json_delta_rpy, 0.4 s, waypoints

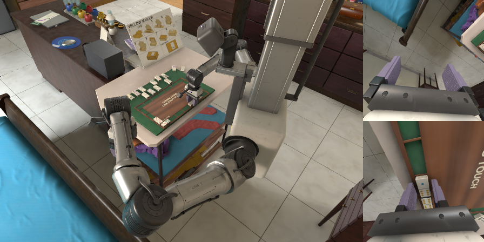R 347 -327 32, 0 0 -100, 92 -39 0, 36. L 438 281 303, 0 0 -100, 0 -100 0, 94. Base. Camera 90 761 1010, 20 -67 -72, -95 -31 3

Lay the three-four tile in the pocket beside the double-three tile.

{"right": {"position": {"x": 35.3, "y": -18.9, "z": 22.8}, "rotation": {"roll": 0.0, "pitch": -0.1, "yaw": -12.9}}, "left": {"position": {"x": 0.0, "y": -0.1, "z": 0.0}}}
